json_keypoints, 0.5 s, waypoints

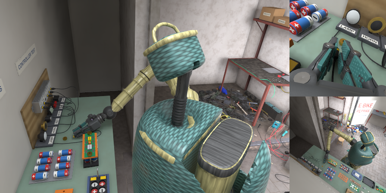R 700 9 44, 39 83 -40, 90 -43 -1, 12. Base. Camera -211 543 896, 52 -69 -50, -78 -62 4
{"arm": {"points": [653.8, -90.7, 92.1, 685.7, 15.8, 44.2, 715.0, 2.0, 44.0]}, "base": [0.0, 0.0, 0.000]}

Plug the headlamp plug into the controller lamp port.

{"arm": {"points": [649.4, -99.2, 197.5, 686.8, 4.7, 149.4, 704.9, -3.8, 149.3]}, "base": [-0.1, 0.0, 0.000]}
